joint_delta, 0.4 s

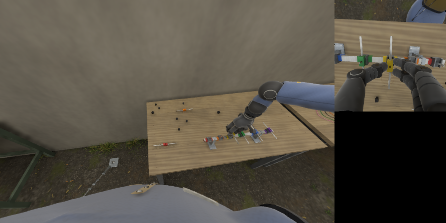R joints 98 63 -116 123 -72 -8 42, 581 -385 149, 0 0 -100, -27 96 0, 11, tips 0 -18 176, 15 16 178, -15 16 178. Torso joints 860. Base. Camera 132 3 832, 63 10 -77, 16 -99 -1

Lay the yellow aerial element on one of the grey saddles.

R491498499496507493497489t500509497i500493498m500494498 B500500500
